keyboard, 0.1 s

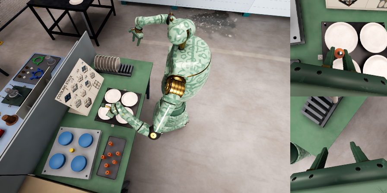R -110 907 1111, -26 96 -6, -61 -11 79, 63. L -299 1004 423, -47 85 24, 45 0 89, 23. Base. Camera 1127, -2 87 49, 100 2 0

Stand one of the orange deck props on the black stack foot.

L> a6 r4 w22 x23
